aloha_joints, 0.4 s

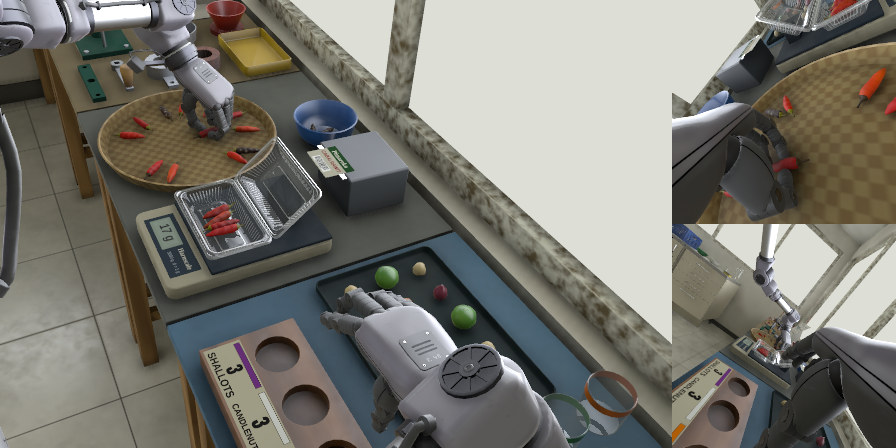R joints -5 25 117 92 -87 -67, 351 -156 887, 0 50 -86, 0 86 50, 96, tips 15 -12 123, 26 105 124, 5 106 125, -16 106 122, -40 102 103. L joints 10 43 64 80 -72 -81, 421 520 742, 0 0 -100, -58 81 0, 2, tips 16 -34 108, 22 -58 110, 5 -44 74, -11 -40 66, -27 -38 59. Torso joints 468. Base. Camera 108 -492 1432, 39 65 -65, 88 -47 6
[0.170, 0.747, 1.119, 1.393, -1.249, -1.416, 0.02, 0.016, -0.034, 0.108, 0.022, -0.058, 0.110, 0.005, -0.044, 0.074, -0.011, -0.040, 0.066, -0.027, -0.038, 0.059, -0.079, 0.442, 2.040, 1.597, -1.524, -1.175, 1.00, 0.015, -0.012, 0.123, 0.026, 0.105, 0.124, 0.005, 0.106, 0.125, -0.016, 0.106, 0.122, -0.040, 0.102, 0.103, 0.468, 0.000, 0.000, 0.000]

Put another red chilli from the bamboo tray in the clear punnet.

[0.140, 0.777, 1.184, 1.412, -1.249, -1.369, 0.00, 0.016, -0.036, 0.107, 0.022, -0.054, 0.108, 0.005, -0.044, 0.071, -0.011, -0.040, 0.063, -0.027, -0.038, 0.057, -0.079, 0.441, 2.040, 1.597, -1.524, -1.175, 1.00, 0.015, -0.012, 0.123, 0.026, 0.105, 0.124, 0.005, 0.106, 0.125, -0.016, 0.106, 0.122, -0.040, 0.102, 0.103, 0.468, 0.000, 0.000, 0.000]
